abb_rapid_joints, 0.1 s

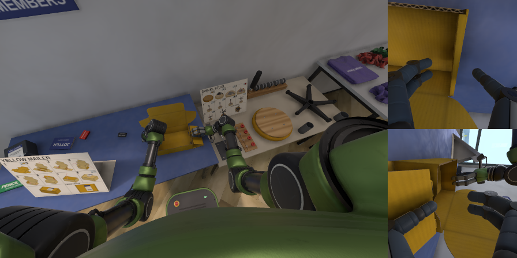R joints 10 5 78 41 -85 -107, 498 -83 101, 2 99 -16, -14 17 98, 47, tips 0 -33 129, 12 31 131, -12 31 130. L joints -18 5 94 -39 -99 -73, 521 156 78, 21 -5 -98, -1 100 -5, 69, tips 0 44 143, 12 -42 145, -12 -42 144. Torso joints 695. Base. Camera 98 -14 903, 48 -10 -87, -20 -98 0
T_ROB_R: MoveAbsJ [10.0,5.4,77.5,41.3,-85.2,-107.4], vmax, fine, tool0;
T_ROB_R: g_MoveTo 46.9;
T_ROB_R: Set_thumb [0.0,-32.7,129.3];
T_ROB_R: Set_index [11.5,31.3,130.6];
T_ROB_R: Set_middle [-11.5,31.3,130.4];
T_ROB_L: MoveAbsJ [-17.6,4.6,94.0,-39.2,-98.6,-73.3], vmax, fine, tool0;
T_ROB_L: g_MoveTo 68.7;
T_ROB_L: Set_thumb [0.0,43.8,143.4];
T_ROB_L: Set_index [11.5,-42.2,144.5];
T_ROB_L: Set_middle [-11.5,-42.0,144.1];
Set_torso [694.7];
Set_base [0.0,0.0,0.0];

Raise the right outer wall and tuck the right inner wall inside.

T_ROB_R: MoveAbsJ [10.0,5.5,77.3,41.4,-85.1,-107.6], vmax, fine, tool0;
T_ROB_R: g_MoveTo 48.3;
T_ROB_R: Set_thumb [0.0,-34.3,129.9];
T_ROB_R: Set_index [11.5,31.6,130.7];
T_ROB_R: Set_middle [-11.5,31.6,130.5];
T_ROB_L: MoveAbsJ [-18.0,6.8,96.6,-35.0,-104.4,-72.9], vmax, fine, tool0;
T_ROB_L: g_MoveTo 68.8;
T_ROB_L: Set_thumb [0.0,43.3,143.0];
T_ROB_L: Set_index [11.5,-42.2,144.3];
T_ROB_L: Set_middle [-11.5,-42.4,144.1];
